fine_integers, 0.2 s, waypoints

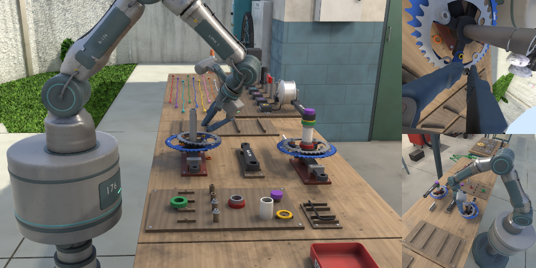R 423 204 97, -56 24 -80, -73 30 61, 13. Base. Camera 756 -1114 513, -25 92 -32, 97 26 0
42291,20426,9705,14884,-22327,-7580,1336,0,0,0

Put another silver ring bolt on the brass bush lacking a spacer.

42258,20221,9679,14887,-22341,-7572,928,2,-6,-3
